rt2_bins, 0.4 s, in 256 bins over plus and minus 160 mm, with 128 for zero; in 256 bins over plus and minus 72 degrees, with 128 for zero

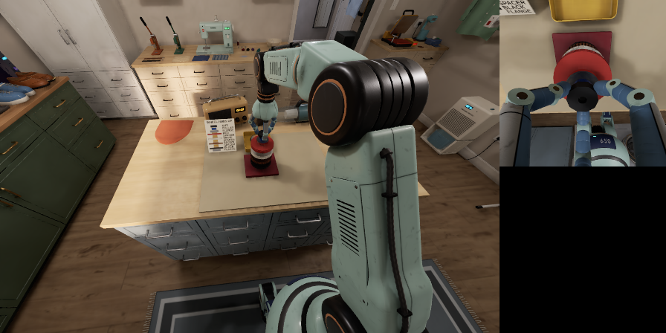R 571 89 221, 0 0 -100, -54 -84 0, 33, tips 0 -25 146, 22 12 146, -21 13 146. Base. Head -6 51. Camera 46 202 667, 62 -7 -78, -11 -99 0

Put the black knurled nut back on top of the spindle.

0 129 129 128 128 128 69 222 128 128 128 128 128 128 127 128 128 128 128 128 128 128
